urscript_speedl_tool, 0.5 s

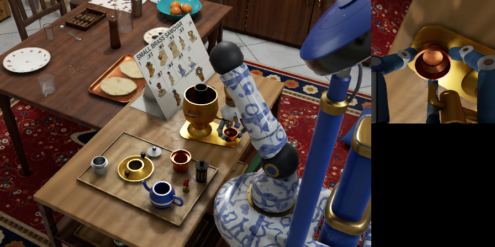R 180 1175 1306, 0 100 0, -92 0 40, 52, tips 0 -35 146, 30 16 146, -29 17 146. Base. Camera 1209, 0 65 76, 100 0 0

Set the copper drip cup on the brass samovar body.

speedl(in_tool([-0.001, -0.002, 0.002, 0.02, -0.01, 0.02]), a=5)
rq_move(154)
set_thumb([0.000, -0.024, 0.005])
set_index([0.028, 0.017, 0.007])
set_middle([-0.026, 0.016, 0.007])
set_base([0.000, 0.000, 0.000])
